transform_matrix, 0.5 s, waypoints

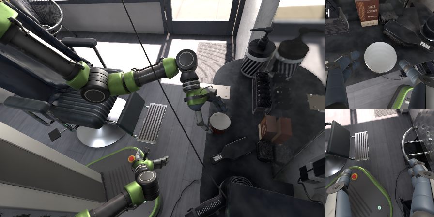R 303 -19 547, 40 50 -77, 76 -65 -2, 126, tips 0 -75 146, 12 74 147, -12 74 147. L 585 -80 778, 39 -59 -71, -83 -56 0, 90, tips 0 54 146, 12 -53 147, -12 -53 147. Camera 352 -323 1334, 11 56 -82, 92 -38 -14
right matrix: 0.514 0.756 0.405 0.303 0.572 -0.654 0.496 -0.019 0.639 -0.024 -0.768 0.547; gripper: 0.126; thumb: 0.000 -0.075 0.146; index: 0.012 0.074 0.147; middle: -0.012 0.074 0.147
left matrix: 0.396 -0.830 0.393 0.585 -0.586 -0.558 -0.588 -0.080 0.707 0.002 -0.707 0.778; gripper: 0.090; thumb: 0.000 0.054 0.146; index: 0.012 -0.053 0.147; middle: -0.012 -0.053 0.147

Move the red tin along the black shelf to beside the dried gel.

right matrix: 0.514 0.756 0.405 0.303 0.572 -0.654 0.496 -0.018 0.640 -0.023 -0.768 0.547
left matrix: 0.395 -0.829 0.396 0.591 -0.585 -0.559 -0.587 -0.092 0.708 0.000 -0.706 0.765; gripper: 0.051; thumb: 0.000 0.037 0.146; index: 0.012 -0.037 0.147; middle: -0.012 -0.038 0.147
